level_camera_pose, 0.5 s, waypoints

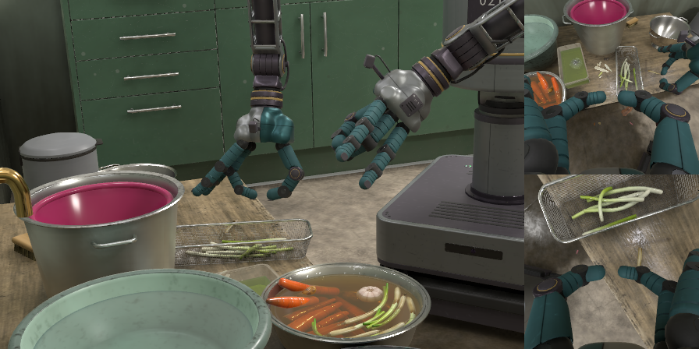R -31 637 1780, -9 94 -34, -97 0 26, 24, tips 0 -28 208, 37 161 210, 0 25 210, -37 164 206. L 139 451 1545, -80 60 -4, -5 0 100, 22, tips 0 27 208, 37 -164 207, 0 -23 211, -37 -164 207. Camera 985, -1 31 95, 100 5 0
R492659695491594466403500526024t500500500i500500500m500500500r500500500 L535613636420560496495500600022t500500500i500500500m500500500r500500500

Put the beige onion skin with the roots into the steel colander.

R474670697490599504412490546025i500505495
